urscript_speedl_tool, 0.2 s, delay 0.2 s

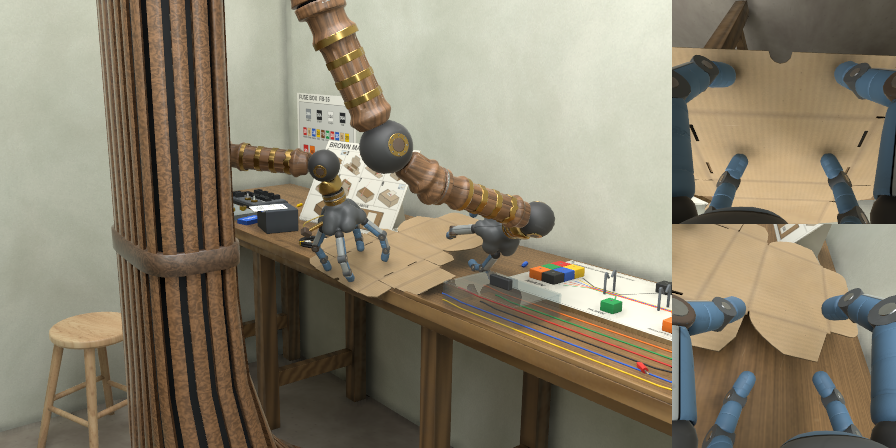R 354 494 1892, -33 37 87, 94 20 27, 110, tips 0 -65 179, 64 0 179, 0 64 179, -64 0 179. L 45 563 1933, 28 94 18, -94 23 25, 140, tips 0 80 179, 77 1 179, 0 -80 179, -80 1 179. Base. Camera 594, 0 23 97, 100 1 0

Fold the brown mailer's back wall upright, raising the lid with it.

speedl(in_tool([0.035, -0.030, 0.108, 0.00, 0.00, 0.00]), a=5) # right
rq_move(111) # right
set_thumb([0.000, 0.000, 0.000]) # right
set_index([0.000, 0.000, 0.000]) # right
set_middle([0.000, 0.000, 0.000]) # right
set_ring([0.000, 0.000, 0.000]) # right
speedl(in_tool([0.001, 0.003, -0.004, 0.07, -0.07, 0.00]), a=5) # left
rq_move(73) # left
set_thumb([0.000, 0.000, 0.000]) # left
set_index([0.005, 0.002, -0.004]) # left
set_middle([0.000, 0.000, 0.000]) # left
set_ring([0.000, 0.000, 0.000]) # left
set_base([0.000, 0.000, 0.00])
